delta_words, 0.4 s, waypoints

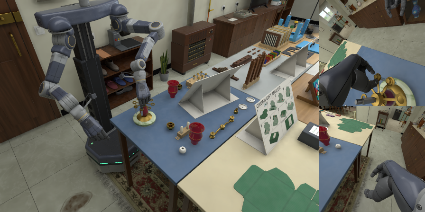R -274 765 720, 32 91 25, 60 1 -80, 24, tips 15 19 124, 15 74 125, 7 44 74, -10 40 66, -21 39 59. L -106 761 951, 4 100 0, -21 1 98, 8, tips 16 -30 124, 17 -61 126, 7 -45 63, -10 -43 56, -22 -42 51. Base. Camera 917, 0 63 78, 100 0 0

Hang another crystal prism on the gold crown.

R right 0 cw 1 close 1t500500500i500501500m500500500r500500499l500500500 L right 31 up 40 away 7 tipaway 0 open 5t499503500i499495500m500501506r500502506l501503507 B499500500
